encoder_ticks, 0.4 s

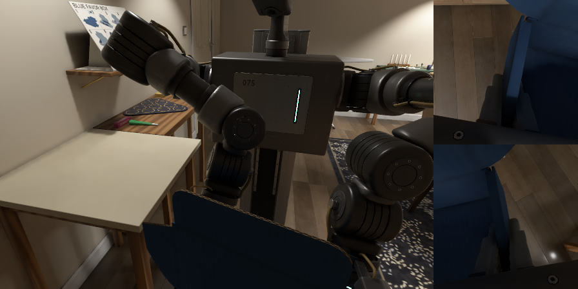R joints 112 -2 -120 108 -72 -18 31, 564 -68 830, 55 -13 -83, -23 -97 0, 9. L joints 106 24 -117 105 -55 -17 -25, 617 151 816, 46 -11 -88, -23 -97 0, 9. Torso joints 590. Base. Camera 857 52 1242, -87 -25 -43, -28 96 1
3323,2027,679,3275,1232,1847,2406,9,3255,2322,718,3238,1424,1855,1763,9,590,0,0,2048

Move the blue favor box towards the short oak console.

3325,2033,682,3282,1235,1847,2404,1,3256,2324,718,3247,1424,1846,1768,0,590,-84,0,2051
